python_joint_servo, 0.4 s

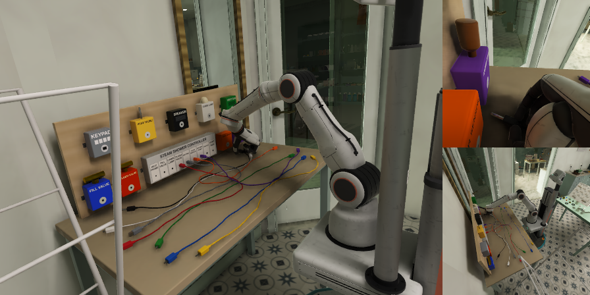R joints 13 31 86 -64 66 115, 716 -298 -2, 41 -11 -90, -39 -92 -6, 1, tips 25 50 153, 26 83 156, 9 61 103, -14 57 92, -30 56 83. Torso joints 326. Base. Camera -161 821 485, 65 -70 -30, -75 -65 -10
arm.servo_j([0.233, 0.534, 1.494, -1.124, 1.156, 2.006])
arm.gripper.move(0.001)
arm.move_thumb(0.025, 0.050, 0.153)
arm.move_index(0.026, 0.083, 0.156)
arm.move_middle(0.009, 0.061, 0.103)
arm.move_ring(-0.014, 0.057, 0.092)
arm.move_little(-0.030, 0.056, 0.083)
torso.move(0.326)
base.move(0.000, 0.000, 0.000)

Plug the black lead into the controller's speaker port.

arm.servo_j([0.234, 0.534, 1.495, -1.123, 1.153, 2.007])
arm.gripper.move(0.000)
arm.move_thumb(0.025, 0.055, 0.153)
arm.move_index(0.026, 0.079, 0.154)
arm.move_middle(0.009, 0.061, 0.096)
arm.move_ring(-0.014, 0.058, 0.085)
arm.move_little(-0.029, 0.057, 0.077)
